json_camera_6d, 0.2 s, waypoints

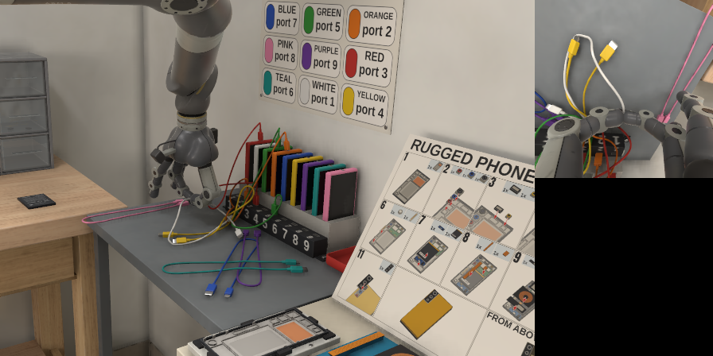R -160 50 1288, -5 89 46, -73 -35 59, 0, tips 0 -12 157, 30 95 176, 0 6 160, -30 94 176. Base. Camera 473, 4 -96 -29
{"arm": {"position": [-0.160, 0.050, 1.288], "rotation": [-0.684, 0.305, -0.663, -0.728, -0.349, 0.590], "gripper": 0.000, "thumb": [0.000, -0.012, 0.157], "index": [0.030, 0.095, 0.176], "middle": [0.000, 0.006, 0.160], "ring": [-0.030, 0.094, 0.176]}, "base": [0.000, 0.000, 0.000]}

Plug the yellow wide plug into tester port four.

{"arm": {"position": [-0.170, 0.046, 1.298], "rotation": [-0.683, 0.306, -0.663, -0.728, -0.350, 0.589], "gripper": 0.000, "thumb": [0.000, -0.003, 0.152], "index": [0.030, 0.095, 0.176], "middle": [0.000, -0.008, 0.151], "ring": [-0.030, 0.095, 0.176]}, "base": [0.000, 0.000, 0.000]}
